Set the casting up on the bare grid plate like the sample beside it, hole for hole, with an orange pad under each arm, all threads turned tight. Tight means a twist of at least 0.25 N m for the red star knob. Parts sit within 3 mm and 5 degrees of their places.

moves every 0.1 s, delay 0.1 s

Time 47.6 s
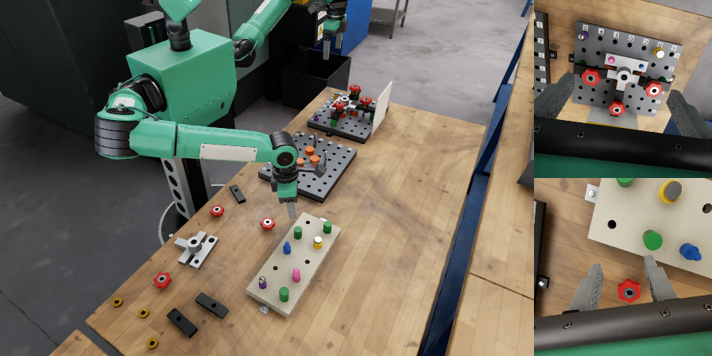C542 R516682414509600500490501400049e420604410 L563636580499600500551501586110e527595665

R489500452500503508500
R491503460500501505500
R494508472
R496508485499500501500
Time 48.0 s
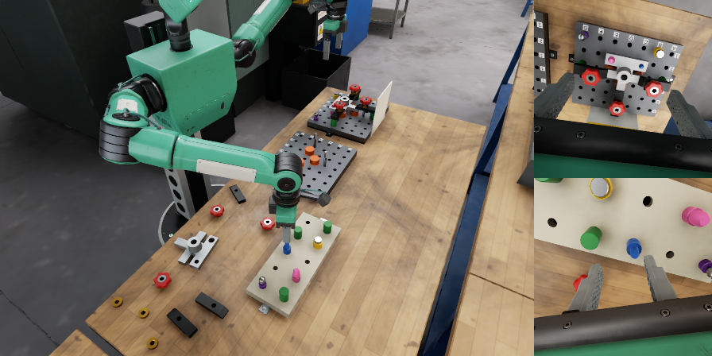C542 R512684396500600501488501401049e421608409 L563636580499600500551501586110e527595665

R498504495
hold
hold
hold
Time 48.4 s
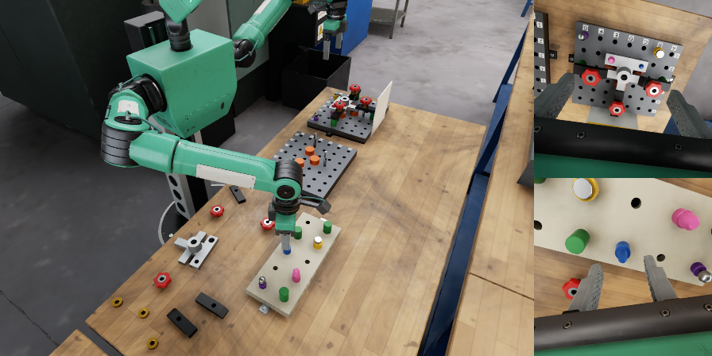C542 R511685395499600500488500401049e422609409 L563636580499600500551501586110e527595665

R499505500500501500500
R500511500500501500486
R500518500
R499522500
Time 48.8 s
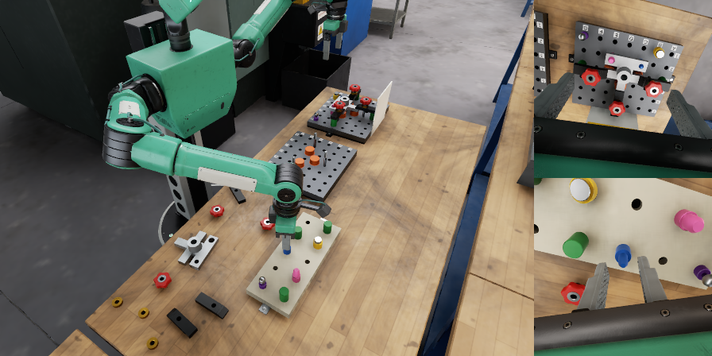C542 R512690395499600500487500401035e423611409 L563636580498600500551501586110e527595665

R498521500
R498517500
R499511500
R499505500
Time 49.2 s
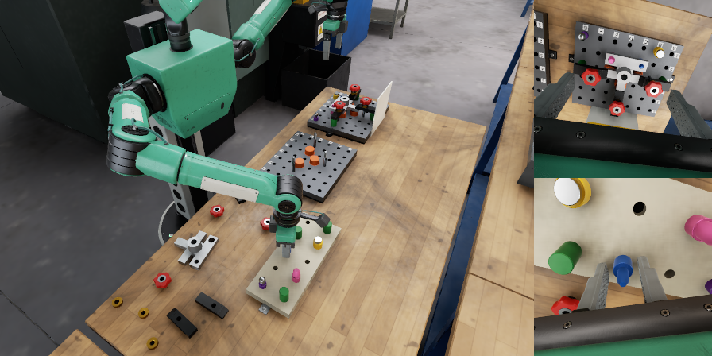C542 R512698395499600500487500401035e424615408 L563636580499600500551501586110e527595665

R499501500
hold
R499499500500500499465
hold
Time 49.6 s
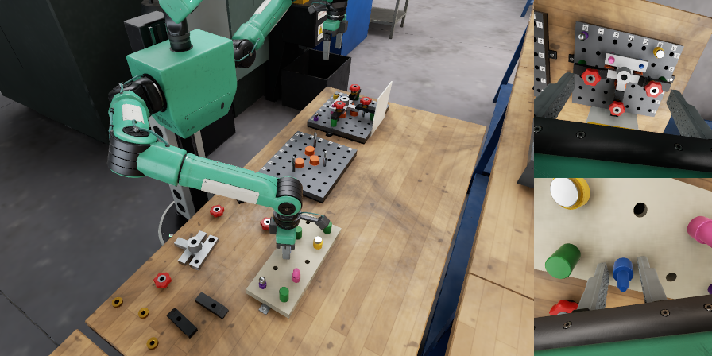C542 R512698395500600500487500401026e424616408 L563636580499600500551501586110e527595665

R498499500500500500500
hold
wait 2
R499492500
R499484501
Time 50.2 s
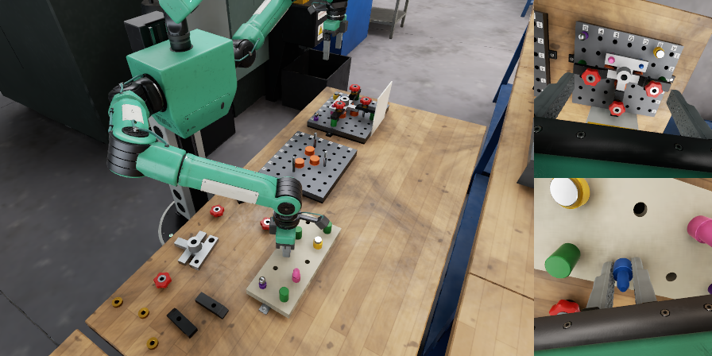C542 R512698395499600500487500401021e423615408 L563636580498600500551501586110e527595665

R499473503e499487503
R499465507e499481505
R500461519
R502462531
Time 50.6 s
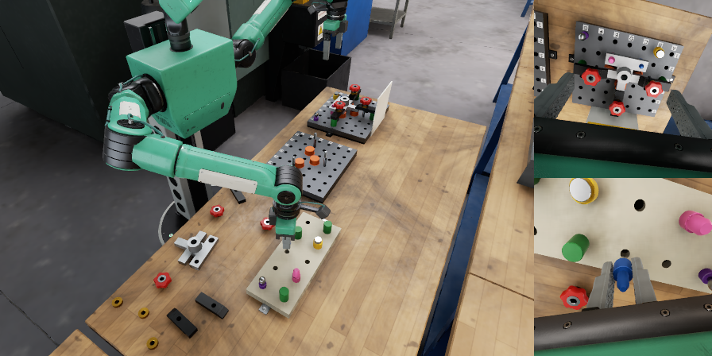C542 R512686397500600500487500401021e422607410 L563636580499600500551501586110e527595665

R503469541
R504477547
R505485549
R505489550
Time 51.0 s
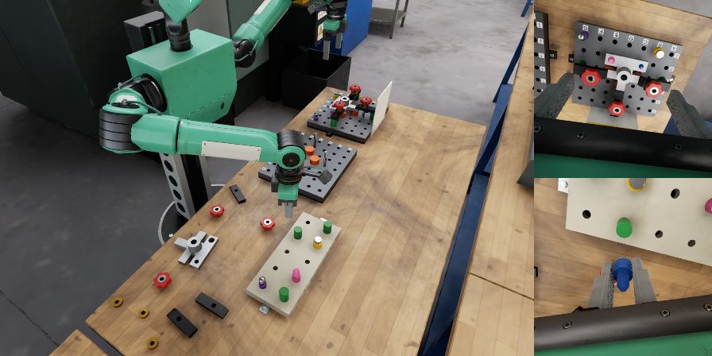C542 R515674416500600500487500401021e424600413 L563636580498600500551501586110e527595665

R505493552e516488513
R505496553e518488515
R505498553e519491515
R505499552e520493516
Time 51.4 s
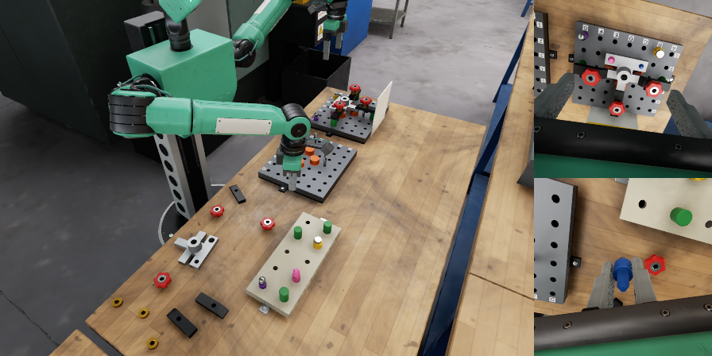C542 R518671439500600500487500401021e431594419 L563636580498600500551501586110e527595665

R504498551
R504498552
R505499552
R505500552
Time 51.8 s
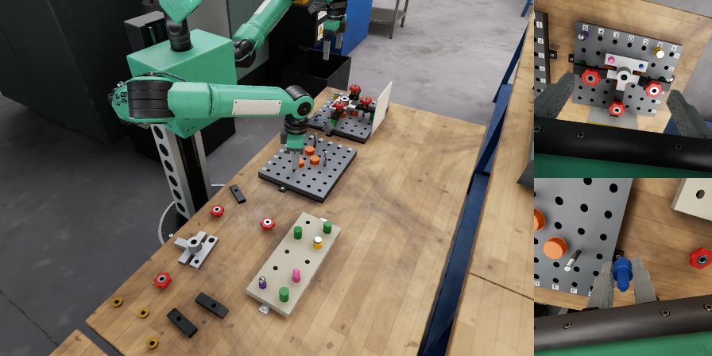C542 R522671462500600500487500401021e441591427 L563636580498600500551501586110e527595665

R505499552
R505500552e524494527
R505503552
R504506551
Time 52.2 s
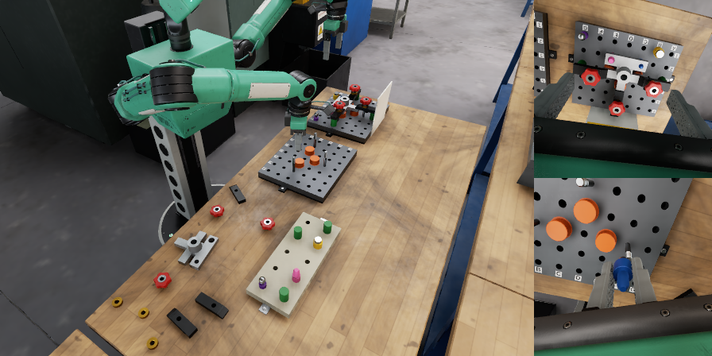C542 R526672485500600500487500401021e452589439 L563636580498600500551501586110e527595665

R504513548
R504520543
R503528532
R501533520
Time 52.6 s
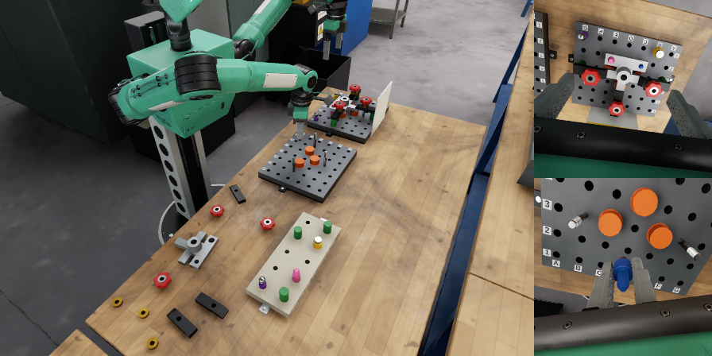C542 R529679505499600500487500401021e463592450 L563636580499600500551501586110e527594665

R499528508
R499519502
R499509500
hold
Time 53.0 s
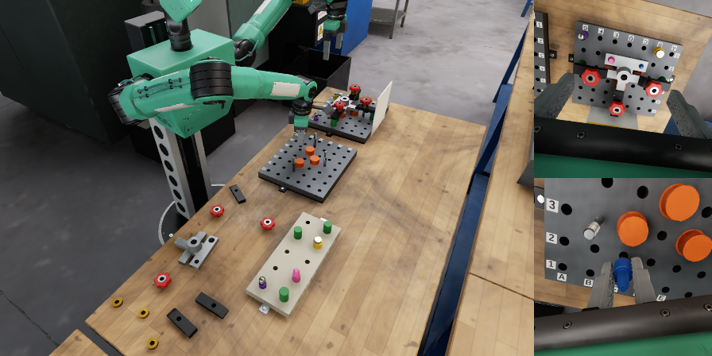C542 R529690509500600500487500401021e467597451 L563636580499600500551501586110e527594665

hold
hold
R498501499
R498503499
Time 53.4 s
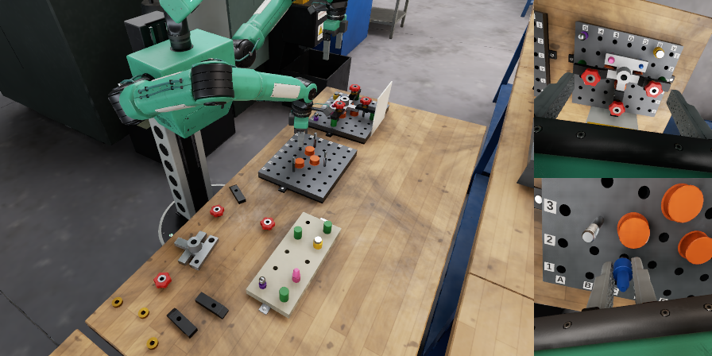C542 R529691509500600500487500401021e467597451 L563636580498600500551501586110e527594665

R499504499
R499505500
R498506500
R498507500
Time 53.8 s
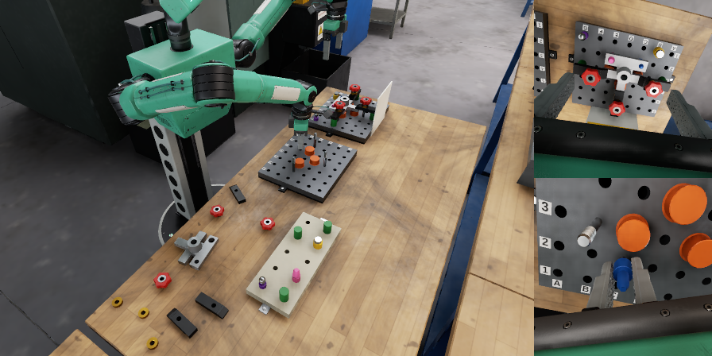C542 R529694509500600500487500401021e468599451 L563636580498600500551501586110e527594665

R499507500
R499505500
R499502500
R499500500e501499503
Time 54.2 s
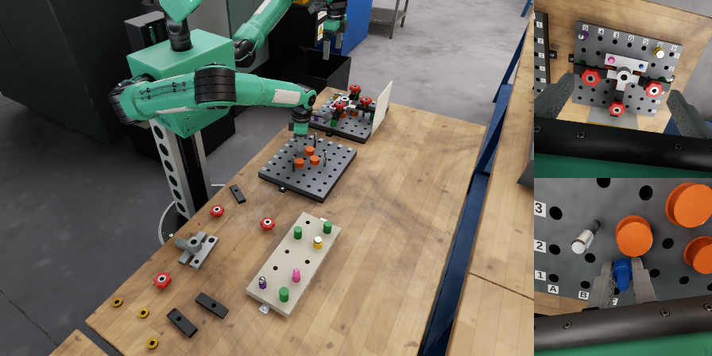C542 R529696509500600500487500401021e468600451 L563636580498600500551501586110e527594665

hold
hold
R499499500500500499510
hold
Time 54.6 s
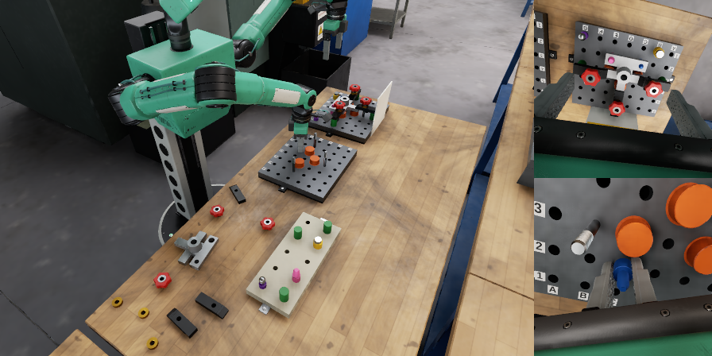C542 R529696509500600500487500401030e468599452 L563636580498600500551501586110e527594665

hold
hold
R498497500
R498486500
R498473500
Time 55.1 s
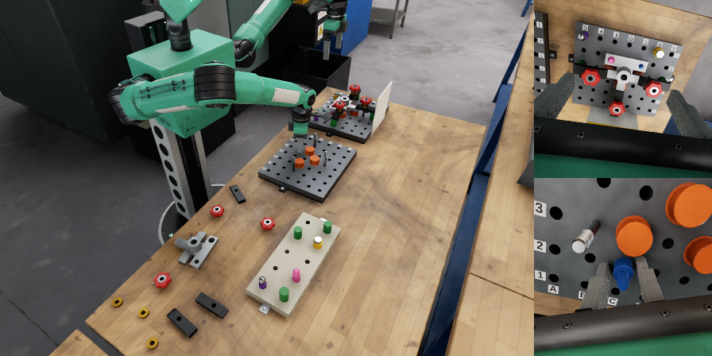C542 R529694509500600500487500401031e468598452 L563636580498600500551501586110e527595665

R498463499
R498459496500500500503
R498466484
R497477471500500500506
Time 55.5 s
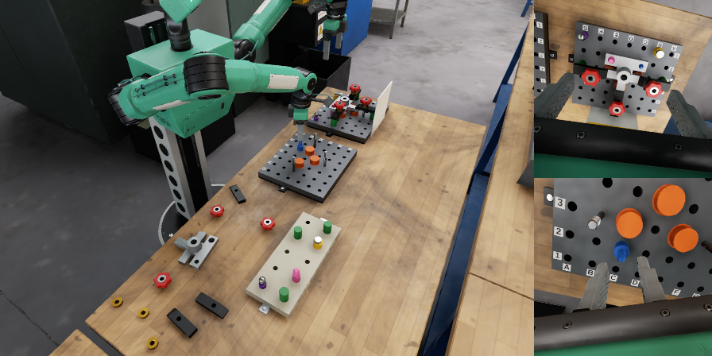C542 R529678506501600500487500401034e462591449 L563636580498600500551501586110e527595665

R497487458
R496494450500500500505
R495498447
R495500447500500501503e480504475
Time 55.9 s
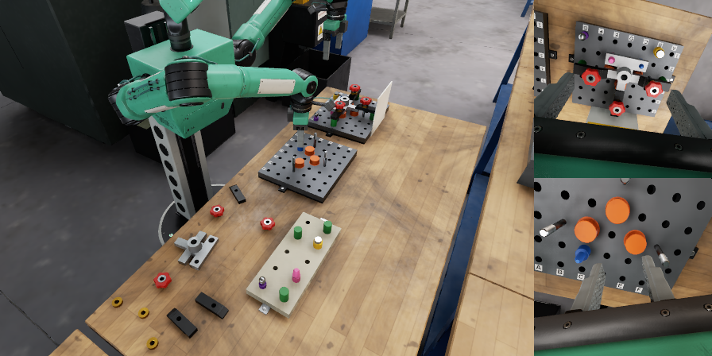C542 R527675485501600500487500401045e452591437 L563636580498600500551501586110e527595665

R496500448
R496499448
R495499447
R495499447
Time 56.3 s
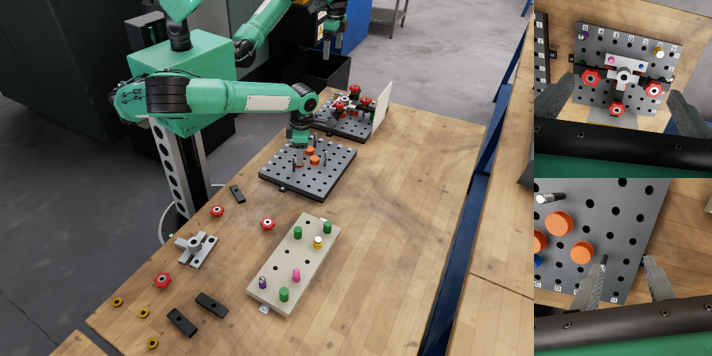C542 R525675462500600501487500401048e443594427 L563636580498600500551501586110e527595665

R495500448
R496500448
R496499448
R496499448e487507488
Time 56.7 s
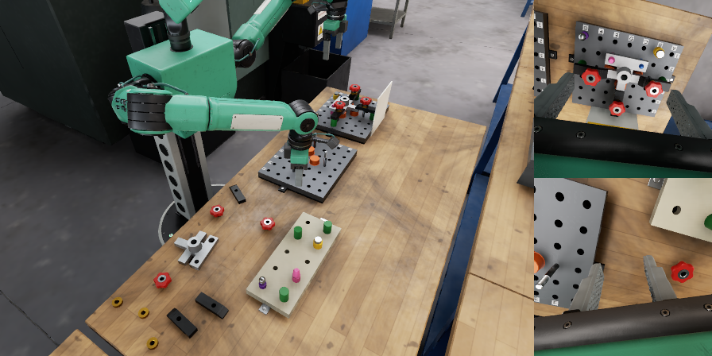C542 R523675439500600501487501401048e434598419 L563636580498600500551501586110e527595665

R495500448e489507490
R495499447
R495499448
R496499447
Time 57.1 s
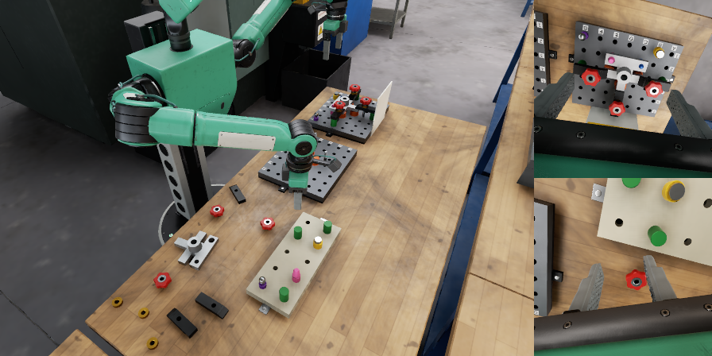C542 R520675416499600501487501401048e429602415 L563636580498600500551501586110e527595665

R496500447
R496500448
R495501449
R495502449
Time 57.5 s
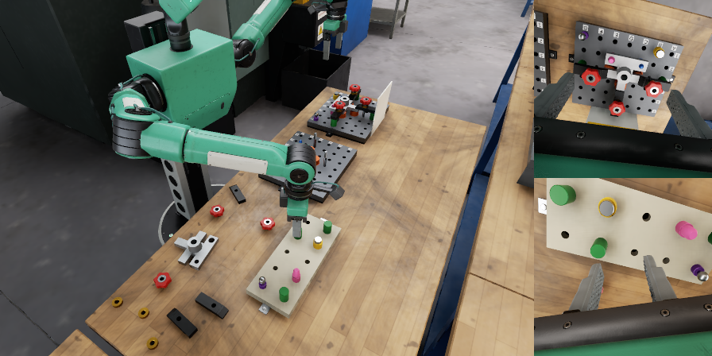C542 R518676393499600501487501401048e428608412 L563636580499600500551501586110e527595665

R496508451
R497514457
R497518471
R498518486
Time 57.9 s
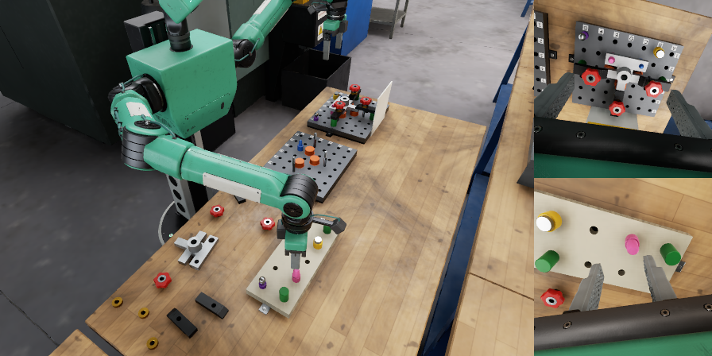C542 R516682374499600501487501401048e431616411 L563636580499600500551501586110e527595665

R499511496
hold
hold
hold
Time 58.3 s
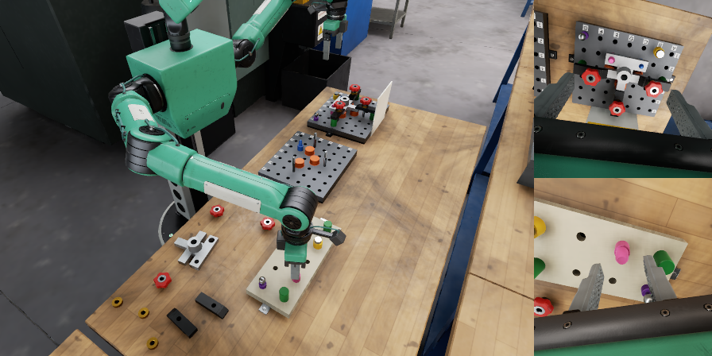C542 R516685373499600500487500401048e432617411 L563636580499600500551501586110e527595665

hold
R499505500e505502502
R500511501500500500487e505504503
R500518501
R499523500
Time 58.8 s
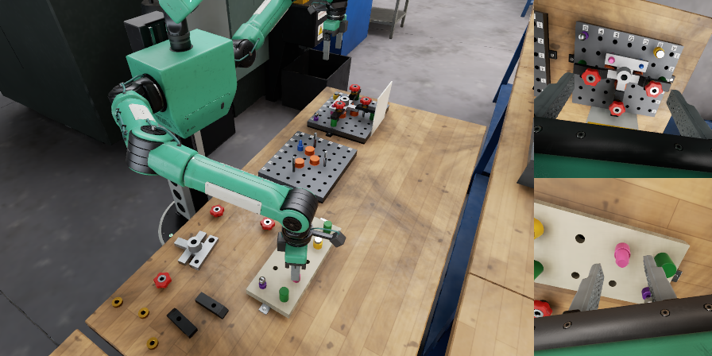C542 R517688373499600500487500401035e433619411 L563636580499600500551501586110e527595665

R498522500
R498517500
R499510500
R499505500
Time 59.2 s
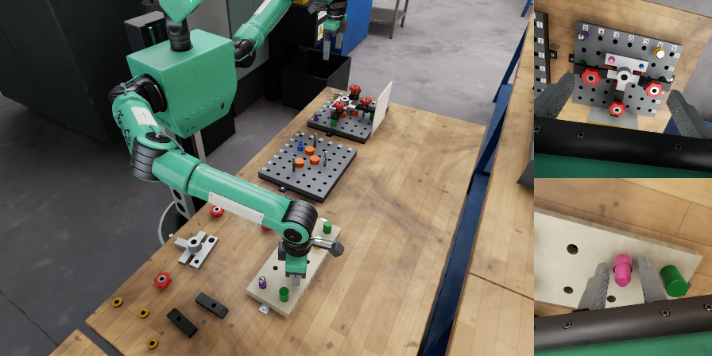C542 R517698373499600500487500401035e434623411 L563636580499600500551501586110e527595665

hold
R498500501
R498499501500500500465
hold
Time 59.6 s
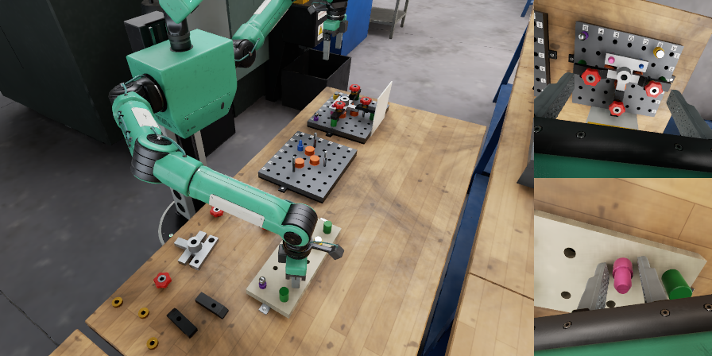C542 R517698374499600500487500401035e434623411 L563636580499600500551501586110e527595665

R499499500
hold
hold
hold
R498492500
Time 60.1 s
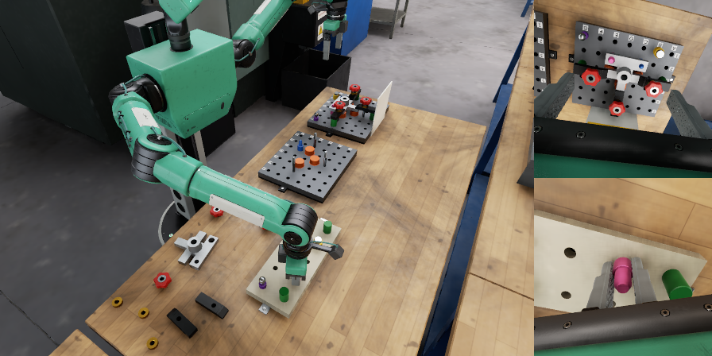C542 R517698373499600500487500401021e434623411 L563636580498600500551501586110e527595665

R498484500
R499471502
R498462506
R497458518
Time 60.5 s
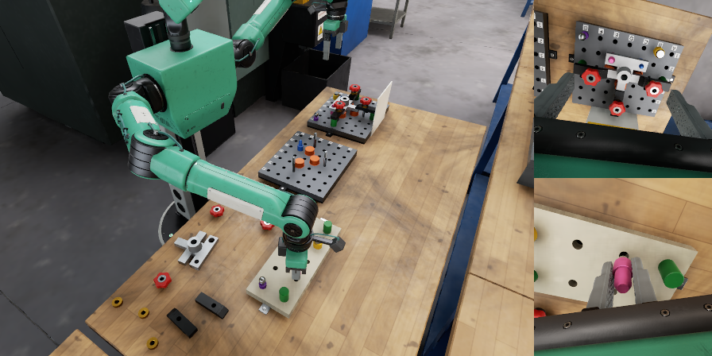C542 R517687374499600500487500401021e432617411 L563636580498600500551501586110e527595665

R497460531
R498468542
R498478549e491476504
R497487553
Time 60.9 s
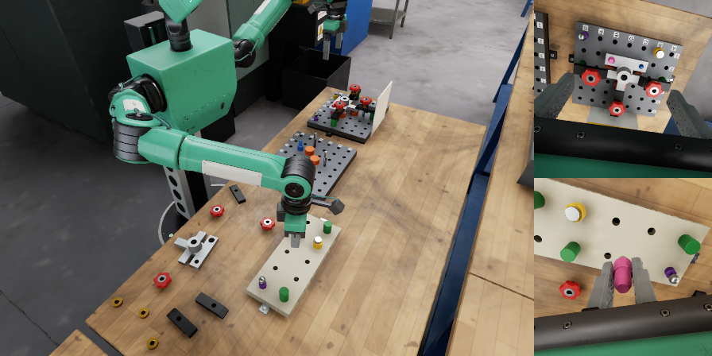C542 R517674392499600500487500401021e427606412 L563636580498600500551501586110e527595665

R497492555
R497496555
R498497555
R498498556
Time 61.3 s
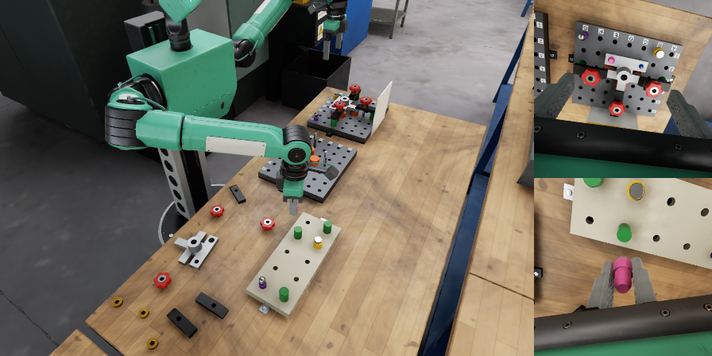C542 R517671416499600500487500401021e426599414 L563636580498600500551501586110e527595665

R497499555e508488510
R497499555
R498498555
R498499554
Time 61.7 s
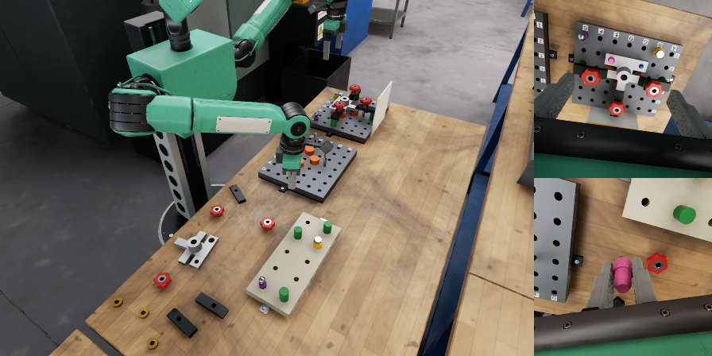C542 R517671441499600500487500401021e430594419 L563636580498600500551501586110e527595665

R497499554
R497499556
R498499555e520490520
R497501554500500499500
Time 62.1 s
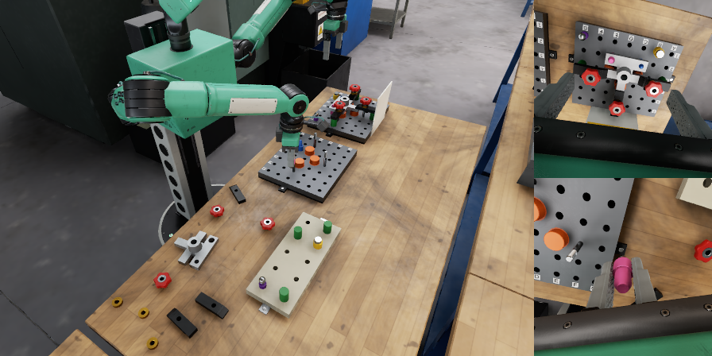C542 R518671465499600500487500401021e438590426 L563636580499600500551501586110e527595665

R497504554
R497512551
R498520546
R498529531
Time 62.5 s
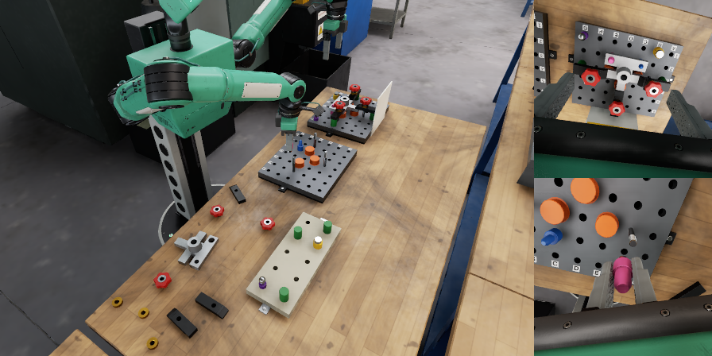C542 R518677487500600500487500401021e448588435 L563636580499600500551501586110e527595665

R498535517
R498530506e513513504
R499520501e509509503
R499509500e504505501
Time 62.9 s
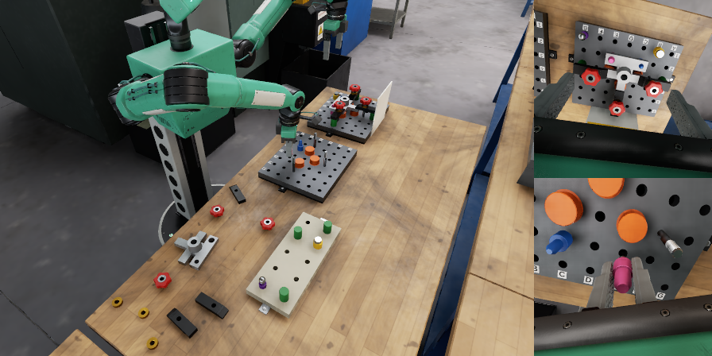C542 R518690492500600500487500401021e454593438 L563636580498600500551501586110e527594665

Re502503500
hold
hold
R499502499
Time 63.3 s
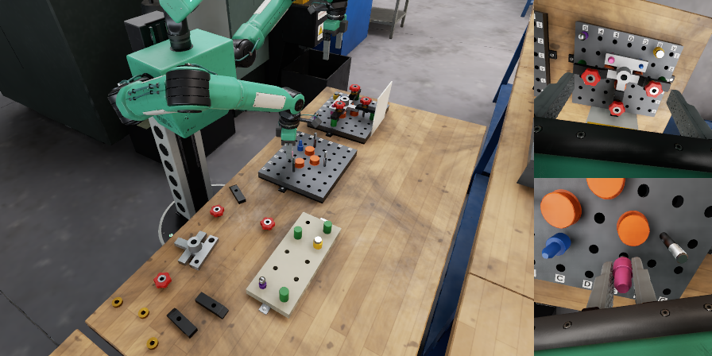C542 R518690492500600500487500401021e455594438 L563636580499600500551501586110e527595665

R499504499
R499505499
R498505500
R498506500
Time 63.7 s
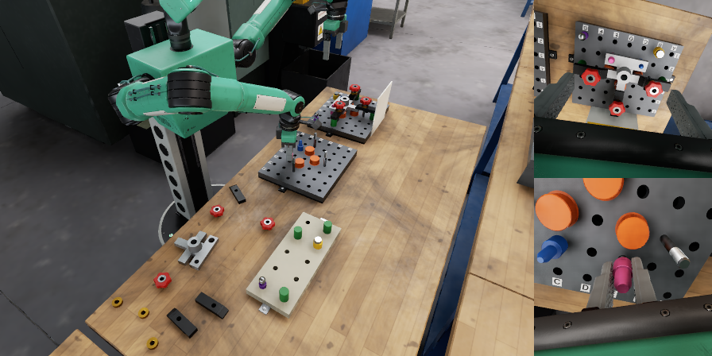C542 R518693492500600500487500401021e456595437 L563636580498600500551501586110e527595665

R499506500
R499506500
R499506500
hold
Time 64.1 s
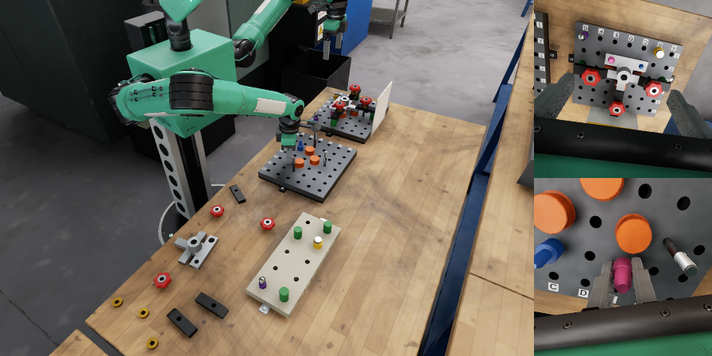C542 R518696492500600500487500401021e457597438 L563636580499600500551501586110e527595665

hold
hold
R499499500500500500510
hold
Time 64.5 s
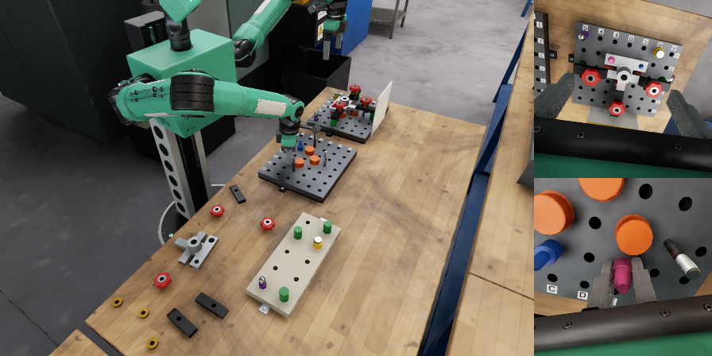C542 R518696492500600500487500401030e457597438 L563636580498600500551501586110e527595665

hold
hold
R498492500
R498478500
R498465499
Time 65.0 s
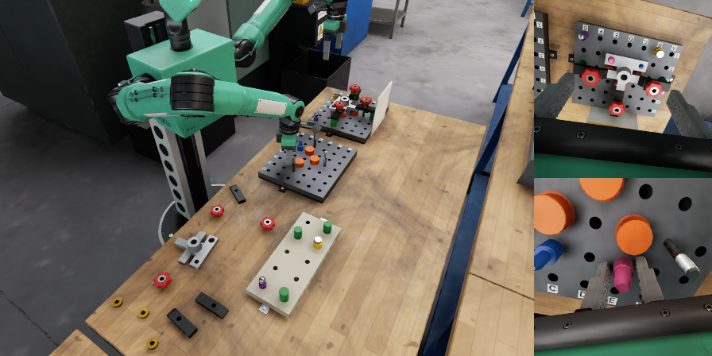C542 R518694492500600500487500401031e455595437 L563636580498600500551501586110e527595665

R499458498
R502461489500500500505e486485497
R507471474e486493491
R512483460500500500508e488503485
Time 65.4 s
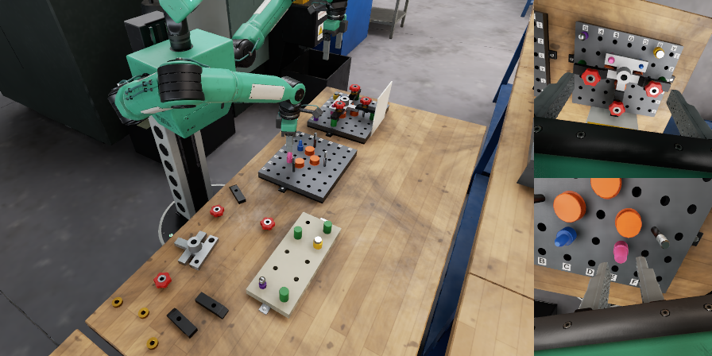C542 R519678488500600500487500401036e449589435 L563636580499600500551501586110e527595665

R516492451e490509484
R516498447500500500506e493513485
R516499447e495514486
R516499448500500500500e497514488
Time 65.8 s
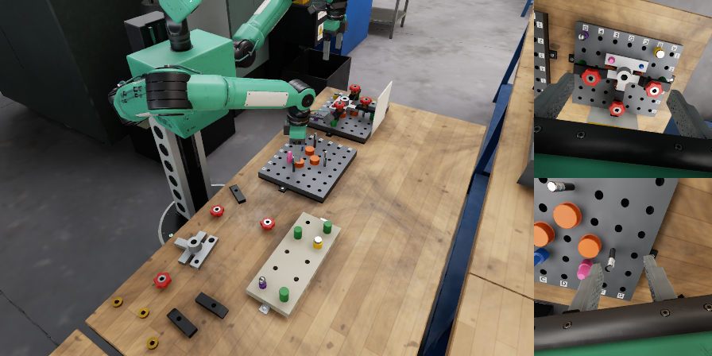C542 R526675466500600500487500401048e444593428 L563636580498600500551501586110e527595665

R516500448
R516500447
R516500446
R516501447
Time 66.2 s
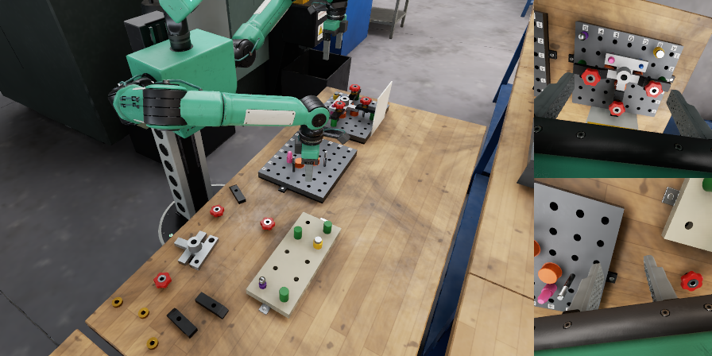C542 R533675443499600501487501401048e444600424 L563636580499600500551501586110e527595665

R516503449
R516509451
R515517455
R511522465
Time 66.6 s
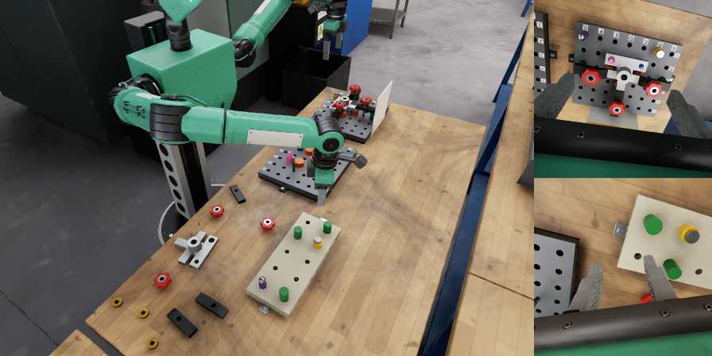C542 R539678420499600501487501401048e448610423 L563636580499600500551501586110e527595665

R506523480
R502518493
hold
hold
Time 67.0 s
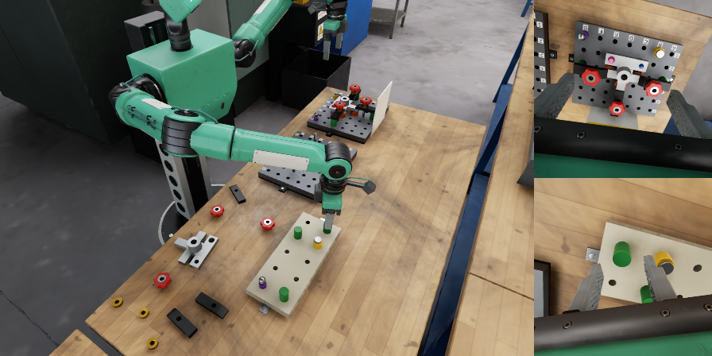C542 R542687412499600501487500401048e451616424 L563636580499600500551501586110e527595665

hold
hold
R499505500
R499511501500500500489
